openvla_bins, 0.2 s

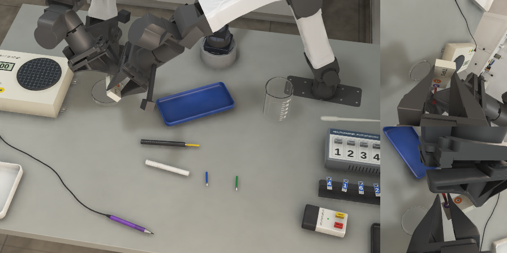R -163 -134 1475, 51 77 38, -8 48 -87, 15. L -173 -83 1439, -70 35 62, -70 -49 -52, 31. Camera 1217, 0 -63 -78

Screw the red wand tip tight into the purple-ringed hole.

128 128 128 128 128 128 49 128 128 128 128 129 128 71
